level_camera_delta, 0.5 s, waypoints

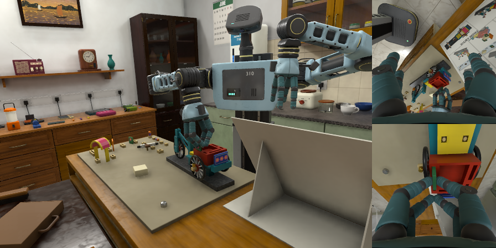R 36 248 758, 15 96 -22, 85 -1 52, 2, tips 18 -8 131, 19 10 131, -19 6 130, -19 -6 130. L 302 124 763, -9 100 2, -18 0 -98, 112, tips 19 66 131, 19 -66 131, -19 -66 131, -19 66 131. Base. Camera 404, -1 23 97, 100 6 0

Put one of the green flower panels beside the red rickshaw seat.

R500500500500500500515t500492500i500507500m500509501r500491501 L500500500500500500500t500500500i500500500m500500500r500500500 B500500500
